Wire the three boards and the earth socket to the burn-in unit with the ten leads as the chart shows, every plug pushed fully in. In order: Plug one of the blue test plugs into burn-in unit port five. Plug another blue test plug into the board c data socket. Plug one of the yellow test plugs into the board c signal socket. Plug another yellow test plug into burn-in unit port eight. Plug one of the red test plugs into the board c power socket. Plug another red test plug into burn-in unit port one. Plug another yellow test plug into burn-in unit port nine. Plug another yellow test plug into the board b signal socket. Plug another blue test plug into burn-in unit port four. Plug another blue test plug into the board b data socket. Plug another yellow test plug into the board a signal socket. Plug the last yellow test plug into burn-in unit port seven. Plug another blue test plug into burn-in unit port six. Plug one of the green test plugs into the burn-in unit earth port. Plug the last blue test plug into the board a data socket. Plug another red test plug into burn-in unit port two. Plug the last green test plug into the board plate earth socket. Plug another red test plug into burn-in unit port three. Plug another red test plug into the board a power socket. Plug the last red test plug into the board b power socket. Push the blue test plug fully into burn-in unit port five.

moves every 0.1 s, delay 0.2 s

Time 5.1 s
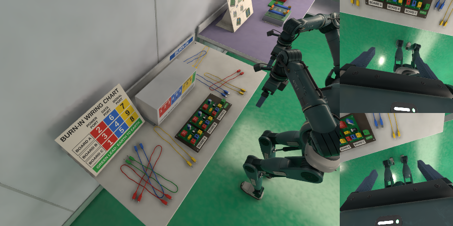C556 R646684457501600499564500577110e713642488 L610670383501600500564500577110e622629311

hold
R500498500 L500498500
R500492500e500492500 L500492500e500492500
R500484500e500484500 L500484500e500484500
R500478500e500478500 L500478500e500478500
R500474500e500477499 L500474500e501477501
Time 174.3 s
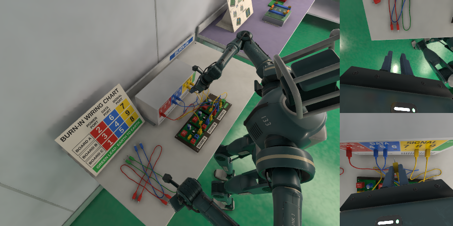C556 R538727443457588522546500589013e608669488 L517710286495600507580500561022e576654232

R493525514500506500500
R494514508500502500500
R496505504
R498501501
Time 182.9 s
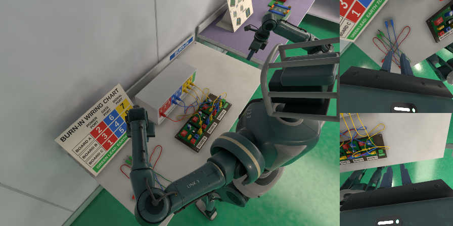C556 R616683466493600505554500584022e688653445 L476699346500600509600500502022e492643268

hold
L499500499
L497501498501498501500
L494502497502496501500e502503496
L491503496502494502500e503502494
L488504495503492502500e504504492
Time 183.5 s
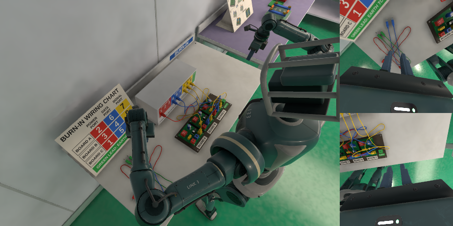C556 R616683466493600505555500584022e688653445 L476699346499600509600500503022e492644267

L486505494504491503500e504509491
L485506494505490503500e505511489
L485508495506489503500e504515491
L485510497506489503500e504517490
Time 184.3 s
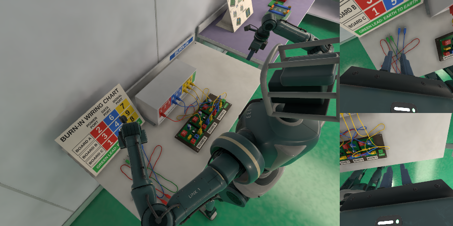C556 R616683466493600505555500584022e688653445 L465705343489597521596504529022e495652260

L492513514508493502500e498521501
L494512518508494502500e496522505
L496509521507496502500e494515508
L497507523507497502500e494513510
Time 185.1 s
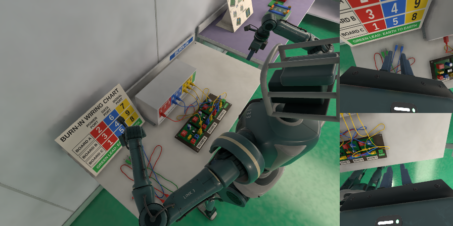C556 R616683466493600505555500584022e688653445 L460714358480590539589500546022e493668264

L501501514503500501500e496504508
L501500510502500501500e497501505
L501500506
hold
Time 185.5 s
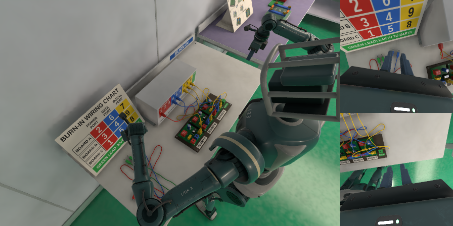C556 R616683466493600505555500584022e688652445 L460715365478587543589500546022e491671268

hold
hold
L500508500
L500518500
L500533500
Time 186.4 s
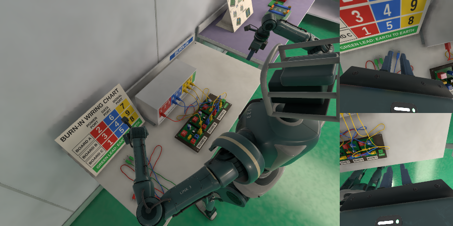C556 R616683466493600505555500584022e688653445 L460727366477587544589500546022e490674269

L500537499500500501500
L500526499
L500515500
L500507500
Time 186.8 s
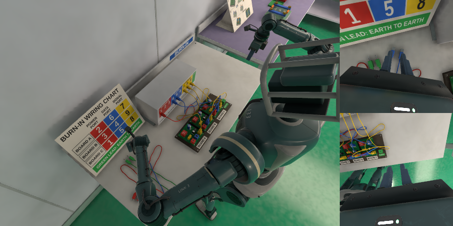C556 R616683466493600505555500584022e688653445 L460747366477587544589500546022e491680271

hold
hold
hold
hold
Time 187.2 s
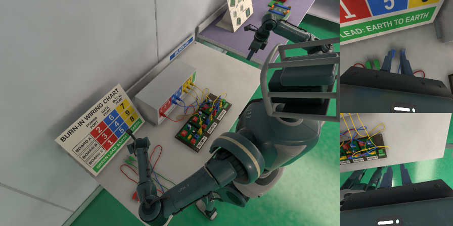C556 R616683466493600505555500584022e688653445 L460751366477587544589500546022e491682272

L505503504500501500500
L511508508500502500500
L513515509
L511519507500501500500
L507520505
L503518502
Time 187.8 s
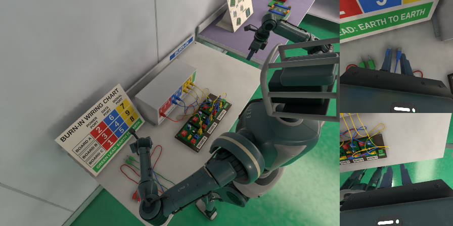C556 R616683466493600505555500584022e688653445 L464754369478587545590500544022e491685273

L501513500
L500507500
L500503500
hold
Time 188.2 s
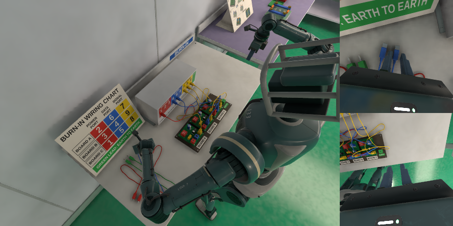C556 R616683466493600505555500584022e688653445 L466761370478587545590500544022e492690275

hold
L500500500500500500478
hold
hold
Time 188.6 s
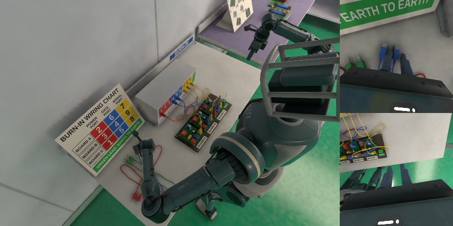C556 R616683466493600505555500584022e688653445 L466762370478587545590500544022e492690275

hold
hold
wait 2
L500491500
L501479501
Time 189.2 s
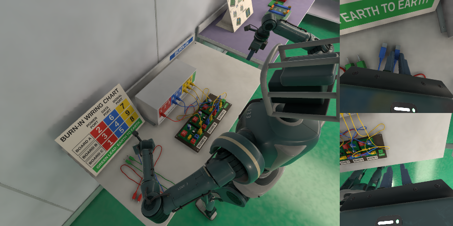C556 R616683466493600505555500584022e688653445 L466762370478587545590500544013e492690275

L502461503
L504448506500499500500
L508441509500498499500
L513440513501497499500
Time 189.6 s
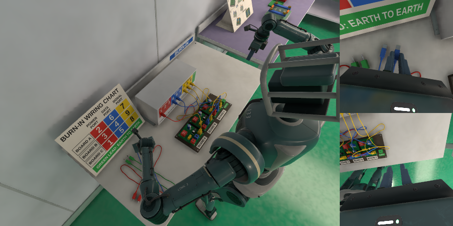C556 R616683466493600505555500584022e688653445 L466756370478587545590500544013e492686274

L519442519500496500500
L525448524500495500500e490502525
L532457531500494500500
L538467536500493499500
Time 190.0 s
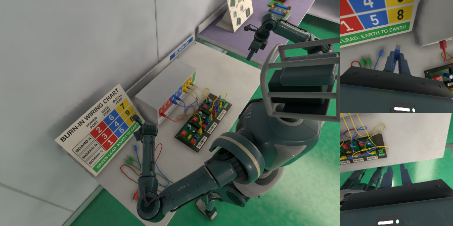C556 R616683466493600505555500584022e688653445 L472729375476587544588500548013e489682276

L542478540500492499500
L545488542500491500500
L546495543500491500500
L547498544500492500500
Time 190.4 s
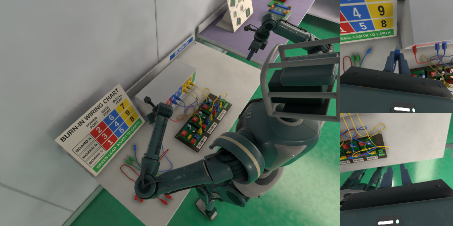C556 R616683466493600505555500584022e688652445 L484715387473587542584500555013e485688296

L547500543500492500500e517508569
L547502543500492500500e521502566
L547505543500492499500e522494561
L547509542500492499500e524488556
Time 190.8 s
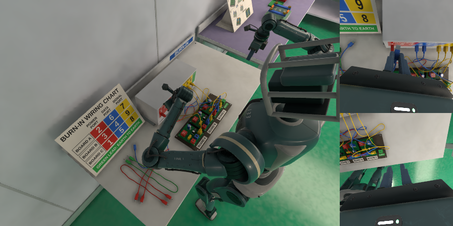C556 R616683466493600505555500584022e688652445 L504712405468587538576500565013e490694326

L544517540501493500500e527490549
L540526537501493500500e532500541
L531539533500494499500
L520547529500495499500
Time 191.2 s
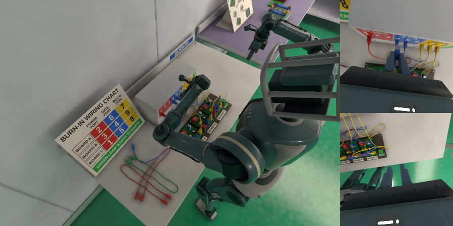C556 R616683466493600505555500584022e688652445 L523715423463587533567501574013e500690351

L505547523500497500500
L494539518501498500500
L489527512
L491516507
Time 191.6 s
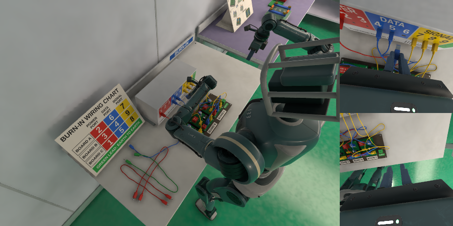C556 R616683466493600505555500584022e688652445 L535734438460587529560501580013e513696360

L494507503
hold
hold
hold
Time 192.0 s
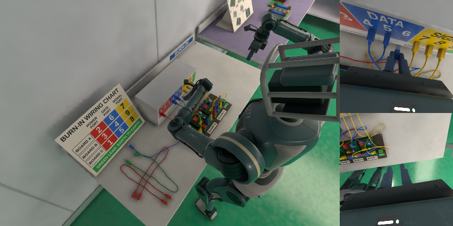C556 R616683466493600505555500584022e688653445 L531741442460587530559500580013e515698360

hold
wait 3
L498499498499501500500
L496497495499503499500
L495496493
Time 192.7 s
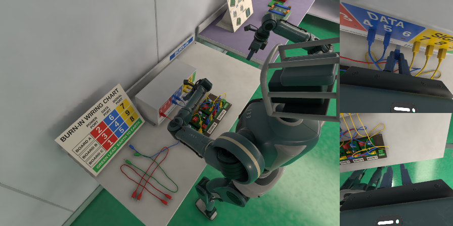C556 R616683466493600505555500584022e688653445 L531741441460587530560500580013e515698360

L495496493
L497498496
hold
hold
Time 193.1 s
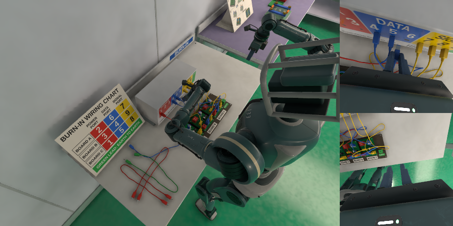C556 R616683466493600505555500584022e688653445 L529740439462587530562500579013e512698358

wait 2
L499500499
L497500497500499501500e496497498
L496500496
L496499495
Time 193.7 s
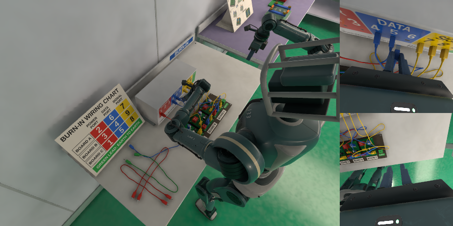C556 R616683466493600505555500584022e688653445 L529740438462587530562500579013e511698357

L496499496
L495500499
L494500501500499501500
L492500502
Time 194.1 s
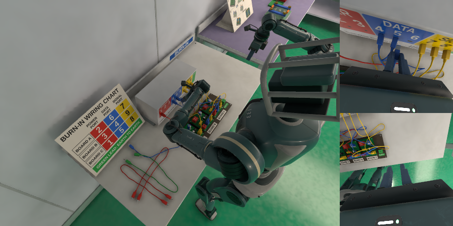C556 R616683466493600505555500584022e688652445 L528739437461587530561500579013e510697356

L491500503
L490500504
L489500504
L488501505
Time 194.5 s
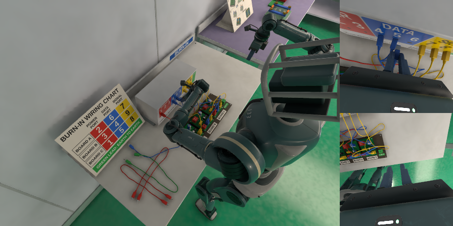C556 R617683466493600505555500584022e689652445 L527739438462587530561500579013e510697356

L487502505
L486502506
L484502507
L483502508
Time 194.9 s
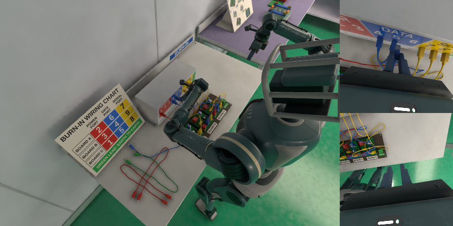C556 R617683466493600505555500584022e689652445 L526739439462588529561500579013e510696357

L499501501500500500500
L500502499
hold
hold
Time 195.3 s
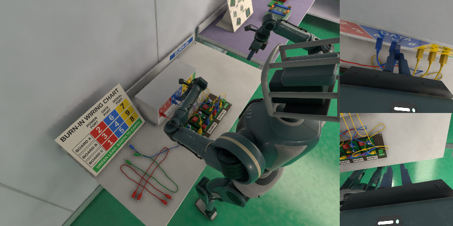C556 R616684466493600505555500584022e689652445 L526739439463588529561500580013e510696357

hold
hold
L500502499
L501502498
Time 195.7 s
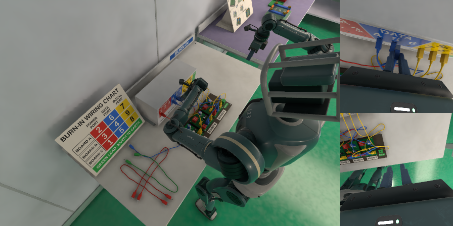C556 R616683466493600505555500584022e688652445 L526739439462588529561500579013e510696357

L502502498
L502501498
L502501498
hold
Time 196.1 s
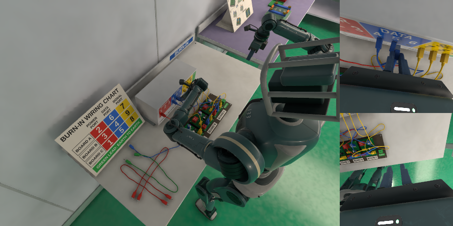C556 R616683466493600505555500584022e688652445 L526739439462588529561500579013e510697357

hold
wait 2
L504501501
L508501503
L510502507500501500500
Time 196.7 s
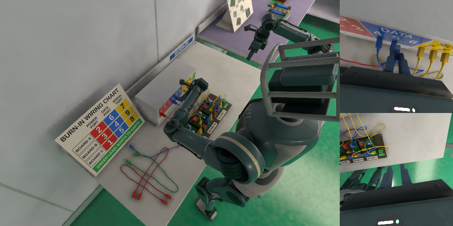C556 R616683466493600505555500584022e688652445 L526739439462588529561500579013e510697357

L509502511501501500500
L506501512
L503500510
hold
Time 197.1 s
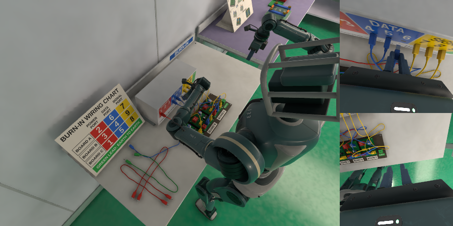C556 R616683466493600505555500584022e688652445 L530740441462588529561500579013e513697360

L501500502501500501500
L500500500
hold
hold
